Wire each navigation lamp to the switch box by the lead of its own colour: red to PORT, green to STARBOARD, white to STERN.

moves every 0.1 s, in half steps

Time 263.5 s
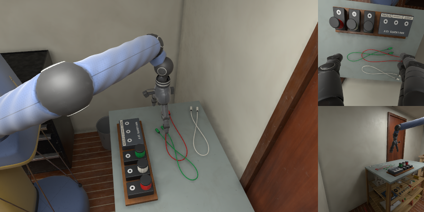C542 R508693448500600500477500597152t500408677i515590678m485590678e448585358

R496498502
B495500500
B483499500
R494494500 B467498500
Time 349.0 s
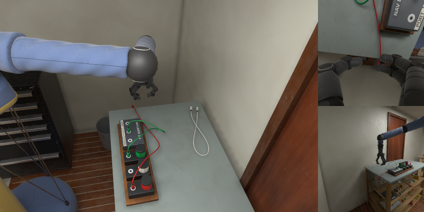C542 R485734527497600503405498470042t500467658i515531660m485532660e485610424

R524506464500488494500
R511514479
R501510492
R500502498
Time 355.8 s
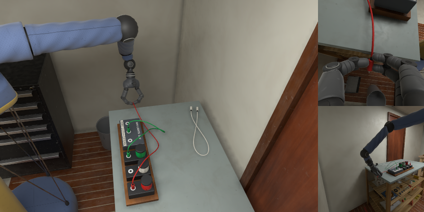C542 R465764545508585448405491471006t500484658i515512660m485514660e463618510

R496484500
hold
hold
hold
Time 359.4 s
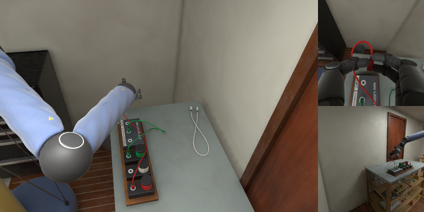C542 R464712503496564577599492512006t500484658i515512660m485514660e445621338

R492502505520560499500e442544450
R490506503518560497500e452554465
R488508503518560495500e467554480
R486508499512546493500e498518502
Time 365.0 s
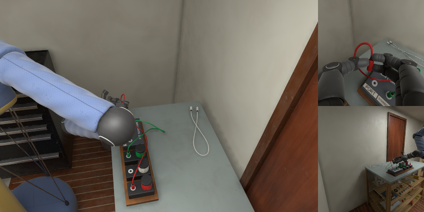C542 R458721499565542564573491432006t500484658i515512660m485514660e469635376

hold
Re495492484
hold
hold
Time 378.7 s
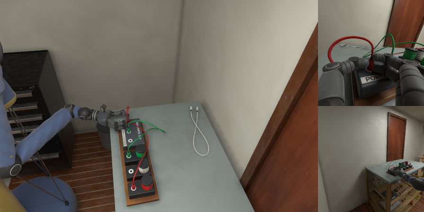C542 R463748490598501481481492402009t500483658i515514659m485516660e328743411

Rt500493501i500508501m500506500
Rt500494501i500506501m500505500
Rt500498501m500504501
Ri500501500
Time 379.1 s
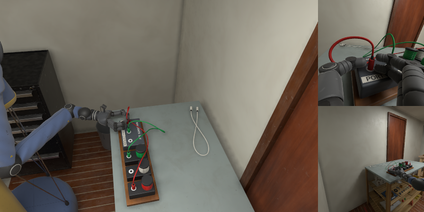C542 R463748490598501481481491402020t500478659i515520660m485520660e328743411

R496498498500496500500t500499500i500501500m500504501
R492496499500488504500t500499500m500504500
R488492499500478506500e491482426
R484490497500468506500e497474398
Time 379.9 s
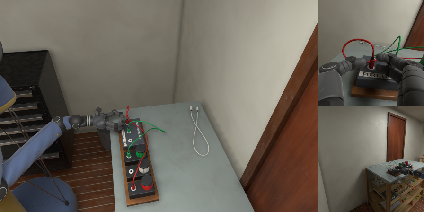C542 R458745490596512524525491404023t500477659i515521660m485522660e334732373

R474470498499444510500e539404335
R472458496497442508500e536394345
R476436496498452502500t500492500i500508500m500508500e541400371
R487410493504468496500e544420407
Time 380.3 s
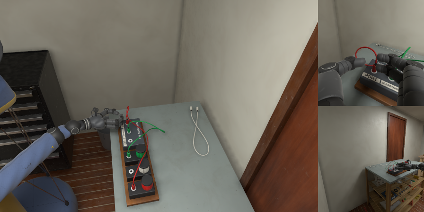C542 R453734490582516555557491418029t500473659i515525660m485525660e340712344

R508396495509492491500e524468464
R532396502511516487500e490530533
R557404510509526489500e487570581
R575416519506526494500e514578595
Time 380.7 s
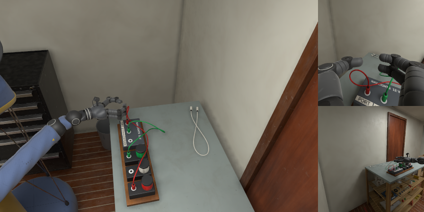C542 R459715489587507549550493413038t500469659i515529660m485529660e341715347

R592428526502518500500e556564588
R602436531500510504500e593546574
R605448535497504510500e620526554
R605456541495500514500e641506541
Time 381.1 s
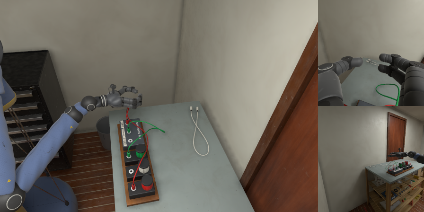C542 R483701496590511542542495410038t500469659i515529660m485530660e358726362

R605462545495498516500e652486528
R604470549495496516500e658468519
R602478553493496518500e658460521
R600490557491500521500e645464536
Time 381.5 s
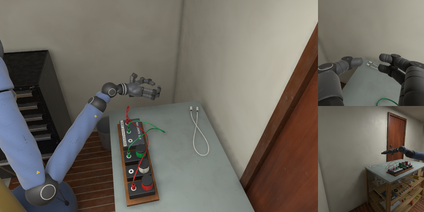C542 R506696507587524543545497411038t500469659i515529660m485530660e390722369

R592504560492506523500e638464551
R578516557492512525500e615476570
R566526552492520527500e590492592
R553536545492528531500e591486602
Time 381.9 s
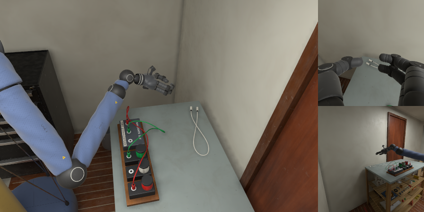C542 R522701517586539533537499407038t500469659i515529660m485530660e415717385

R545542539490534533500e612458593
R540544527492538535500e610446587
R535544520494542534500
R531544514498544536500
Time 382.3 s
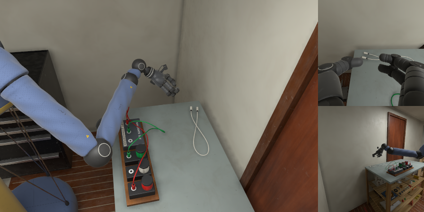C542 R533713523578562505506500400038t500469659i515529660m485530660e440703401

R529542512501546538500
R527544508505548540500
R528544504507548538500
R530546500511548537500
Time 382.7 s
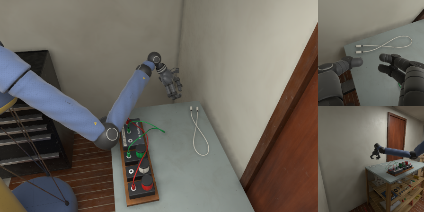C542 R539724524555582484471501404038t500469659i515529660m485530660e445704424

R532544498512550535500
R532546498516552533500
R532544498518554531500
R532544498522556527500
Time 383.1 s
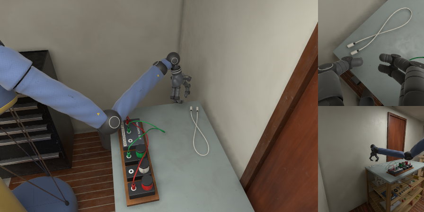C542 R546735524525595480436500423038t500469659i515529660m485530660e445704446

R534544496524558524500
R534544498525560520500
R536542502527562516500
R536540506525562510500
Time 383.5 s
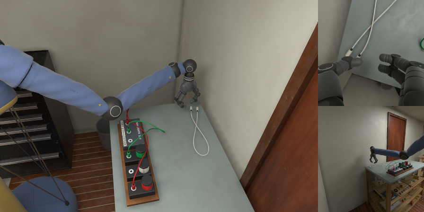C542 R553746524503600493409500458038t500469659i515529660m485530660e444700465

R535534508520560507500
R529524512514554501500
R527516514510546499500
R521508513504536498500e517444567
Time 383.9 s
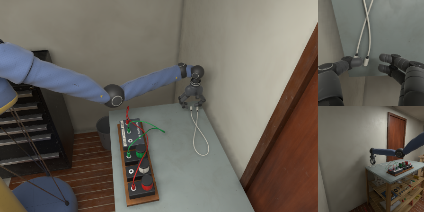C542 R560752528498600504400498495038t500469659i515529660m485530660e445693480

R517500509500526496500e520442559
R508496505498514496500e513458541
hold
hold
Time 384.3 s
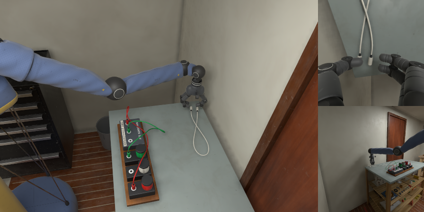C542 R562753530500600503400500504038t500469659i515529660m485530660e448686487

hold
hold
hold
R498492494
hold
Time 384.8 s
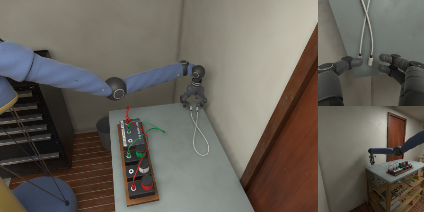C542 R562752529500600503400500503038t500469659i515529660m485530660e448686487

hold
hold
R494504494t500506500i500495500m500495500
R491516493
R491528493i500495500m500495500
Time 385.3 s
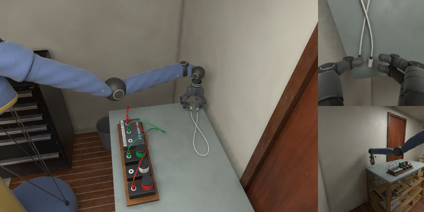C542 R561754529500600503400500503031t500473659i515526660m485526660e447687487

R494530494t500501499i500499499m500499499
R496532496t500506497i500495498m500496498
R496532496t500499500i500498500m500499500
R496526496t500504498i500494498m500494499
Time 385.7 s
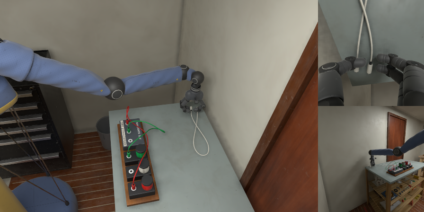C542 R561762528500600503400500503023t500477657i515522659m485523659e445688489

R496518498t500498502i500501501m500501502
R499506510t500499501i500502501m500501501
R499498522
R500494528
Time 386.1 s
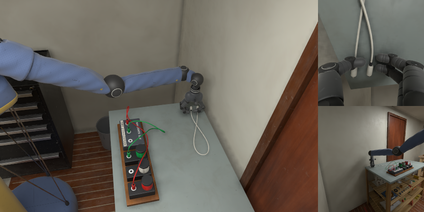C542 R561766531500600503400500504025t500475658i515523660m485523660e445686493

R500494526
R497496514t500499501
R496498500
R495502492
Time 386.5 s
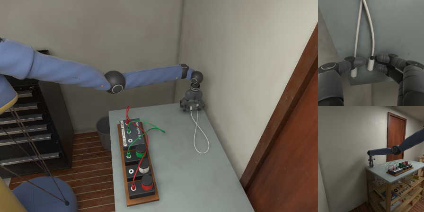C542 R562766535500600503400500503026t500475659i515523660m485523660e446683495

R495504492
hold
hold
hold
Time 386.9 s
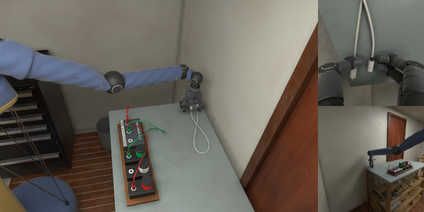C542 R562766534501600503400500503026t500475659i515523660m485523660e445683495

hold
R496498496t500503500i500498501m500497500
Rt500506500i500495500m500495500
hold
Rt500504500i500495500m500495500
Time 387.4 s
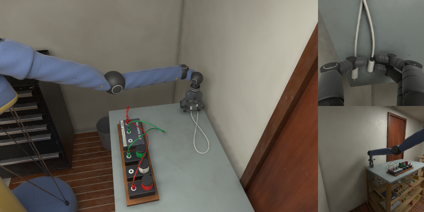C542 R562766534500600503400500503018t500479659i515519660m485519660e445683495

Rt500503500i500495500m500495500
Rt500503500m500495500
Rt500504500i500495500m500495500
Rt500499500i500496501m500500499
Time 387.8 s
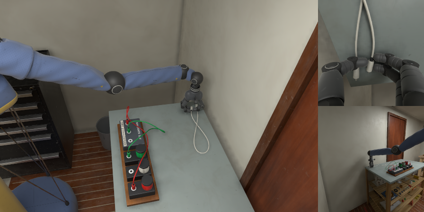C542 R562766534501600503400500503011t500481659i515514660m485515660e445683495

Ri500495501m500501500
Rt500500499i500499500m500499499
R496498496t500507497i500496498m500494498
Rt500513493i500493495m500489495
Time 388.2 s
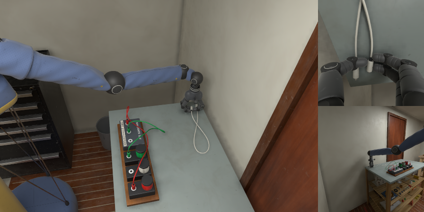C542 R562767534500600503400500503010t500481658i515512660m485514660e445683495

Rt500517491i500489493m500486493
hold
Ri500489494
Rm500486493
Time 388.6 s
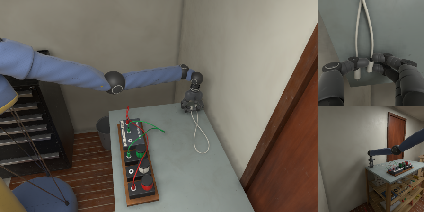C542 R562767534500600503400500503007t500483658i515511659m485514660e445683495

Ri500488494
Rt500515492
R496494496
R496488496
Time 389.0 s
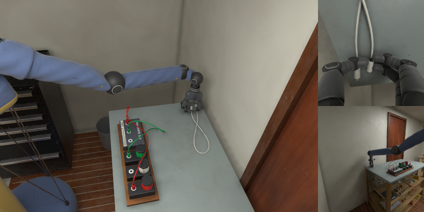C542 R562767534500600503400500503006t500484658i515511659m485514660e445683495

R496478496
R496462496e510490495
R498450496e512490493
R498450496
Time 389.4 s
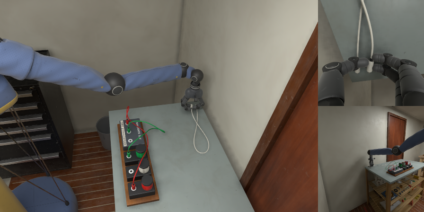C542 R562761534500600503400500503006t500484658i515511660m485514660e446685493

R498458496
R496474496
R496486498
hold
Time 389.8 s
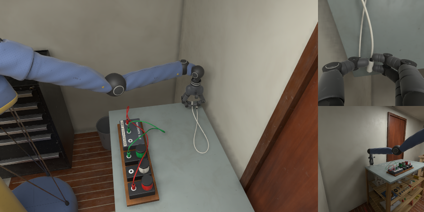C542 R562755534500600503400500503006t500484658i515511660m485514660e447684492

hold
hold
R497488492500486500500
R499482486500470500500
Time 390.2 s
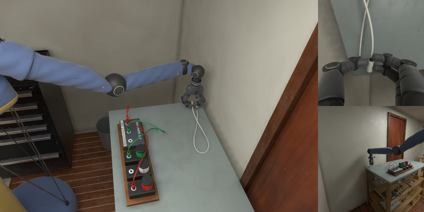C542 R562755534500600503400500496006t500484658i515511660m485514660e447684491

R503476478502456500500
R502472474502446500500
R500464468500434500500
R495460462496426498500
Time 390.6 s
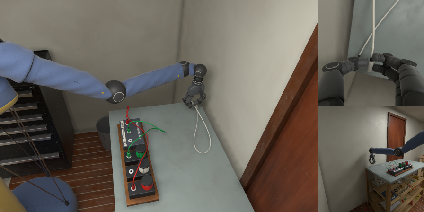C542 R563749528499600502411500455006t500484658i515511660m485514660e448689483

R491452453494422494500
R485448449491420493500
R474446444489424487500
R468444438489430481500
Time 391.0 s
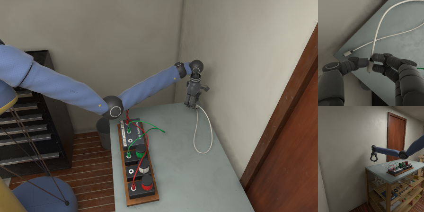C542 R559739517508600496449500414006t500484658i515511660m485514660e445699466

R460448437488442477500
R458450437490450473500
R454456437492460470500
R450458437492468468500
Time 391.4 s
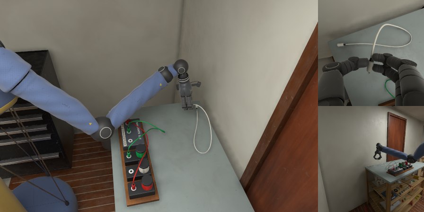C542 R551729504530595495483501402006t500484658i515511660m485514660e436713442

R448460439494474466500
R446462438496480464500
R444464436497484462500
R444464436497488462500
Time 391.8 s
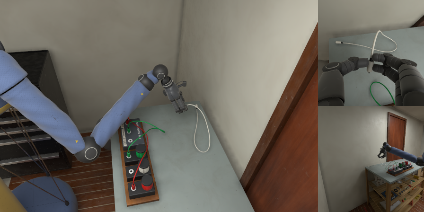C542 R540721491555584499498500400006t500484658i515511660m485514660e423722419

R442466436499490462500
R441466434499492460500e425518395
R439466432501496458500e419518405
R437468426501498456500e391528423
